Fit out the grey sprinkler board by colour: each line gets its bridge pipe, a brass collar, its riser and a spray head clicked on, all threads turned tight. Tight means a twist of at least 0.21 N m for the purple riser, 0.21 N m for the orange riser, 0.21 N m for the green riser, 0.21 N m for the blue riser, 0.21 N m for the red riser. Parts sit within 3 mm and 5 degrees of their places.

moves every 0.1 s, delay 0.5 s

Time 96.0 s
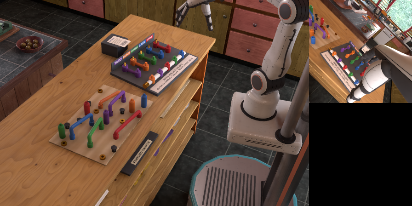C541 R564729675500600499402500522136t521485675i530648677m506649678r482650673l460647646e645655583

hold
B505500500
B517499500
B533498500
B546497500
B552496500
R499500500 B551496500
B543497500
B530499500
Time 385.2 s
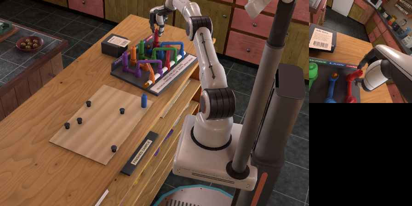C541 R517773731500600500446500584014t512541676i533589678m509563599r486559588l469557579e561694606

Ri495494498
Rt509504499i495495498
Rt510504499i494495498
Rt511504498i493495497
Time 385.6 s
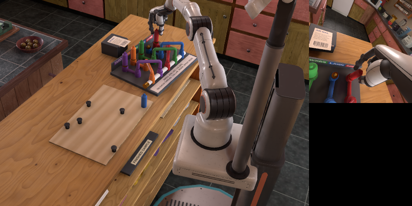C541 R517773731500600500446500584000t505551676i540580678m509563599r486559588l469557579e561694606

Rt512505498i492495497
Rt513506498i492494497
Rt512508498i493492498
Rt510509498i495491498
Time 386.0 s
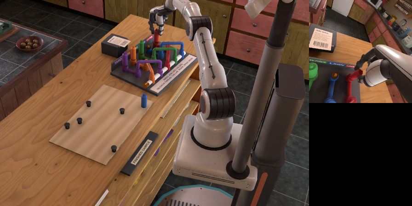C541 R517773731500600500446500584003t508548677i536582679m509563599r486559588l469557579e561694606

R500499498t506500499i497499499
Rt503498499i498502499
Rt503496499i499504499
Rt499497500i501503500
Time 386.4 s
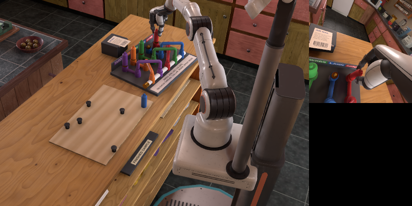C541 R517774731500600500446500584010t519544677i525587679m509563599r486559588l469557579e561694606

Rt491499500i508501500
Rt483504500i515497500
Rt482508500i517492500
Rt488509500i511491500
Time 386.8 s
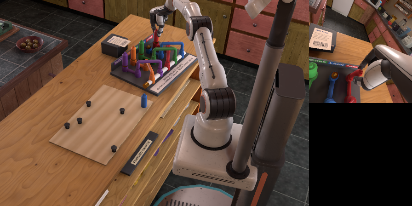C541 R517774731499600500446500584014t524541676i522589678m509563599r486559588l469557579e561694606

Rt497509500i502491499
Rt505510499i496491498
Rt507509499i494491498
Rt508505500i495494499
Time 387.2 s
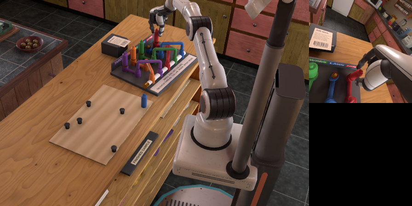C541 R517774731500600500446500584011t508543676i537587678m509563599r486559588l469557579e561694606

Rt508504500i495494498
Rt509504499i495495497
Rt510504498i494495497
Rt512504498i493495497
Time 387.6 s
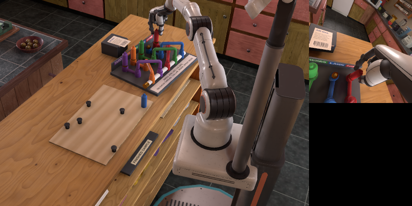C541 R517774731500600500446500584000t505551676i539580678m509563599r486559588l469557579e561694606

Rt513505498i492494497
Rt512507498i492493497
Rt511508498i493492498
Rt509509498i497491498
